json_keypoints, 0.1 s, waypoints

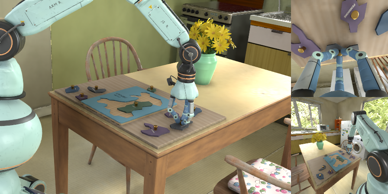R 366 -424 38, 0 0 -100, 62 -79 0, 8, tips 0 -11 146, 11 6 146, -11 6 145. Base. Camera -706 -1003 598, 76 53 -37, 59 -81 6
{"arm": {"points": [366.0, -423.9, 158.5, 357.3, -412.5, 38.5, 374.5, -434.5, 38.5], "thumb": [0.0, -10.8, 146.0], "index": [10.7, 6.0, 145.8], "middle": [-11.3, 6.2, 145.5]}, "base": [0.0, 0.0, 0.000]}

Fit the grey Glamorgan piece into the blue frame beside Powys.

{"arm": {"points": [359.8, -407.5, 192.7, 352.8, -400.0, 72.7, 366.6, -414.4, 72.6], "thumb": [0.0, 0.9, 140.0], "index": [-4.6, -2.6, 136.4], "middle": [3.4, -1.7, 136.8]}, "base": [0.0, 0.1, 0.000]}
